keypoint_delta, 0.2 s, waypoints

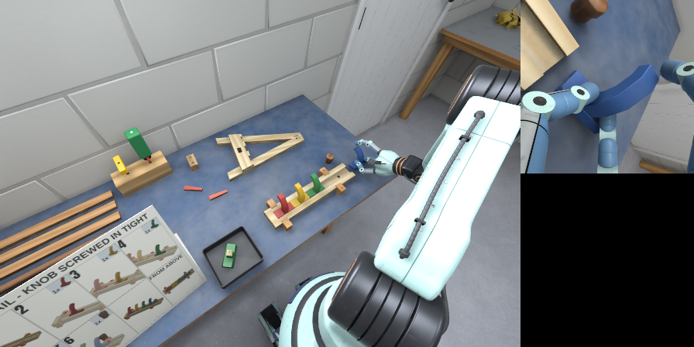R 390 706 572, -46 58 67, 56 -40 72, 49, tips 0 -18 147, 54 32 147, -14 9 146. Base. Camera 760, 0 82 58, 100 0 0

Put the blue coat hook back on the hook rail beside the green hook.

R500501499507493511491505489t500504499i500500500m504495498 B500500500
